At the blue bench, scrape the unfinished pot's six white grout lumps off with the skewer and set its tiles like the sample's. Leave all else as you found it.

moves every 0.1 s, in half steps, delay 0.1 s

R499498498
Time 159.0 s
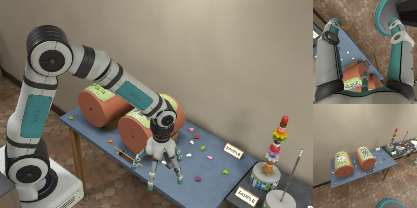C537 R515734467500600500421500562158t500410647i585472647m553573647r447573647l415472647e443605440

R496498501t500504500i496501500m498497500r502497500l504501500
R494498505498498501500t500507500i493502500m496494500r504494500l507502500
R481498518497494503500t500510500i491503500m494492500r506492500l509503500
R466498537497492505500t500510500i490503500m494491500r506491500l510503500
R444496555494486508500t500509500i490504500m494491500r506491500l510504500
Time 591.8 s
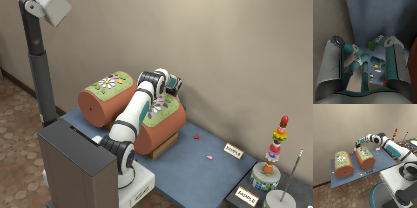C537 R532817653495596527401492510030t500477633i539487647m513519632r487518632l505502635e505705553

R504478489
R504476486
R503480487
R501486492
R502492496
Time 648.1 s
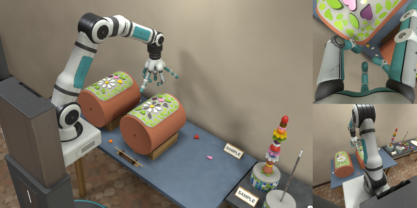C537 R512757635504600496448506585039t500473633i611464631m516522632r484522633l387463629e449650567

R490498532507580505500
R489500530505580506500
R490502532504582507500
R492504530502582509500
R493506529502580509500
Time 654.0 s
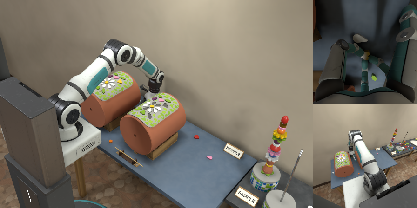C537 R510823658495600501599505488019t500483632i605466635m510514633r490514633l396466636e467692597

Ri502499498l497499498
Ri502499498r503497497l497499497
hold
Ri502499498l498500498
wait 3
R499494498
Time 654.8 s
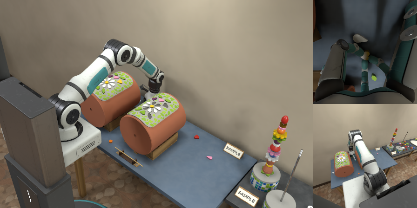C537 R510823658495600501599505488019t500483632i609464631m510514633r490514633l391465632e467692597

R500488500500498500500
R497468503498494501500
R494446508500490503500
R487418513501486504500
R486400514499486506500
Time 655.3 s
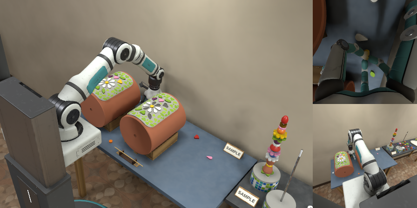C537 R509819659494600500599506491018t500483633i609464631m510514633r490514633l391465632e466689596

R491386508501492507500
R497384497502498509500
R507384481503504510500
R514388467502508512500
R522396448501514510500
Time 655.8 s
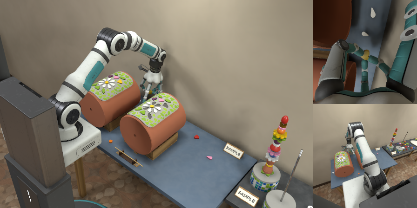C537 R507788660488599501599512497018t500483633i609464631m510514633r490514633l391465632e461674589

R526406431501516510500
R529418416503516510500
R532430408503516510500
R533444399503518510500
R536458394503518510500
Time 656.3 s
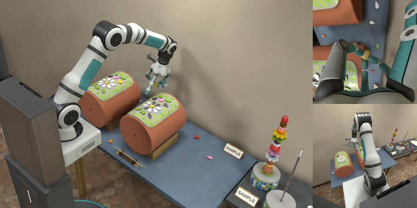C537 R514764642479598506596522484018t500483633i610464631m510514633r490514633l391465632e461660573

R535470390505518509500
R534482388505520509500
R531492388506520508500
R528502393506520508500
R521508410505518506500
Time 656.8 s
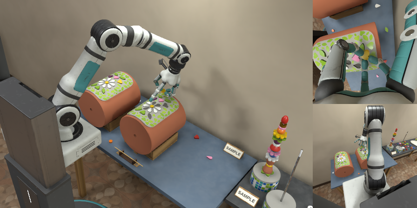C537 R523757613473595516590531469018t500483633i610464631m510514633r490514633l391465632e461653557

R515510430504514505500
R508508457503508503500
R503504479
R501502492
R500500497499500498500
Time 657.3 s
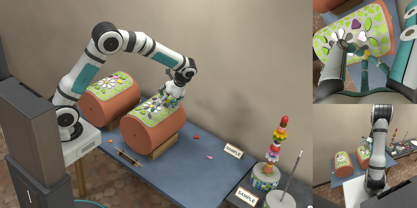C537 R527759597471593523585536461018t500483633i610464631m510514633r490514633l391465632e463651550

R499498498
hold
hold
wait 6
R497498500
hold
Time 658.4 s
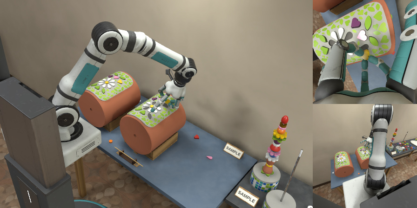C537 R528759597472593522585535460018t500483633i610464631m510514633r490514633l391465632e463651550

hold
hold
R497504500
R494510502
R493516504502500499500
R493518504
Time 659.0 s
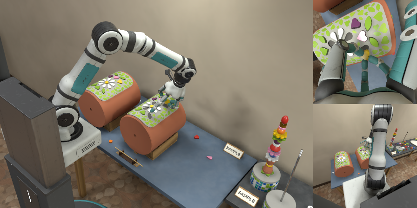C537 R527761598472593522585535460018t500483633i610464631m510514633r490514633l391465632e463651550

R493518504
R493516504
R494510502
R497506500
R498502501
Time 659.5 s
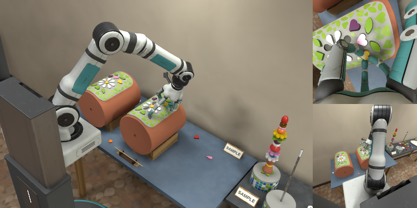C537 R525765599472593523585535460018t500483633i610464631m510514633r490514633l391465632e464652551

hold
R500500500
R500502497
R497500497
R495500497
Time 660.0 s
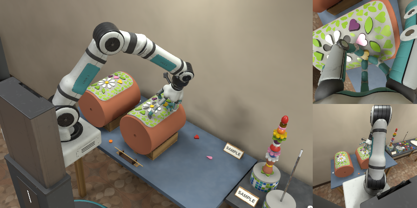C537 R525766599472593523585535461018t500483633i610464631m510514633r489513633l391465632e464652551

R494500499
R496498501
hold
R497500500
R499500498
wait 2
Rt500502499i501500499m499498499r502498499l498499499
